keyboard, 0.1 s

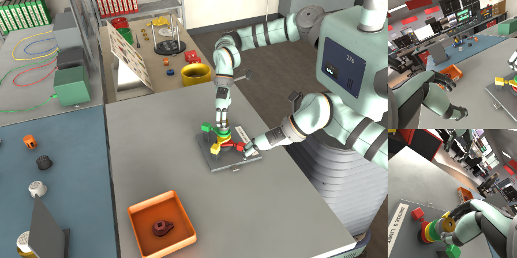R 55 627 769, 1 100 2, -32 2 -95, 32, tips 12 17 104, 20 62 105, 5 62 105. L 128 564 553, -14 92 37, 93 0 36, 48, tips 13 -8 105, 20 -70 106, 5 -70 106. Base. Camera 754, -5 65 76, 100 7 0

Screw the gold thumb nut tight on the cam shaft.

R> q13
